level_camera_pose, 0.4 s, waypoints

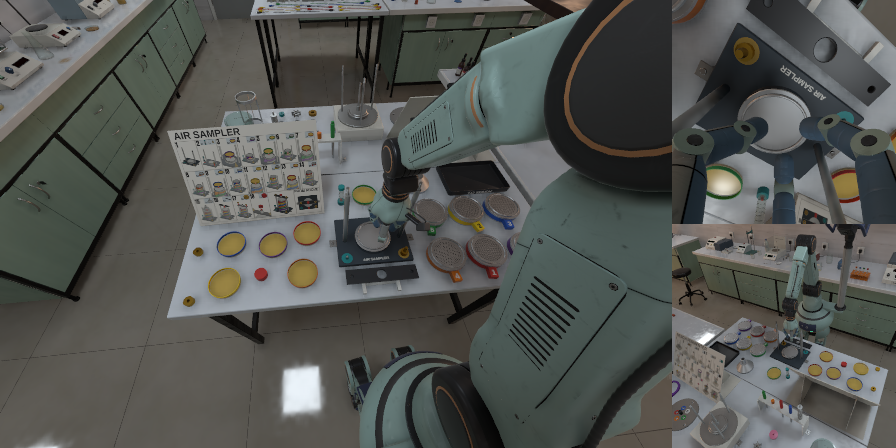R 130 548 354, 1 100 1, -98 1 -20, 31, tips 0 -24 147, 20 12 147, -20 12 147. Base. Head -12 56. Camera 679, 0 83 56, 100 0 0
R533637339501600501402501480031t500500500i500500500m500500500 B500500500 E500500

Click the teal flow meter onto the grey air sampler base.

R522633360500600501402500480033t500499500m499501500
